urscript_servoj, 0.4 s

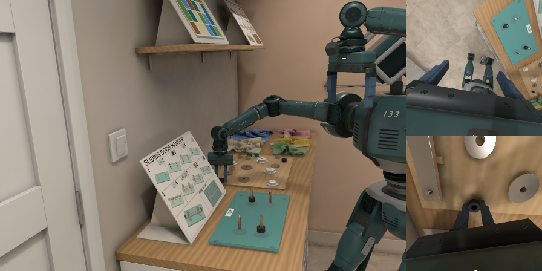R joints 101 71 -119 80 -83 72 -59, 454 -500 23, 1 1 -100, -91 42 0, 25. L joints 156 26 -123 83 -35 102 -134, 389 148 434, 0 0 -100, 0 -100 0, 110. Torso joints 383. Base. Camera 1085 823 570, -38 -90 -23, -92 40 -5
servoj([1.7601, 1.2465, -2.0741, 1.4009, -1.4427, 1.2544, -1.0221]) # right
rq_move(196) # right
servoj([2.7173, 0.4465, -2.1452, 1.4505, -0.6082, 1.7759, -2.3441]) # left
rq_move(0) # left
set_torso([0.383])
set_base([0.000, 0.000, 0.0000])

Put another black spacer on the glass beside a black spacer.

servoj([1.8039, 1.2547, -2.0828, 1.4154, -1.4418, 1.2879, -1.0169]) # right
rq_move(219) # right
servoj([2.7178, 0.4476, -2.1453, 1.4523, -0.6084, 1.7752, -2.3437]) # left
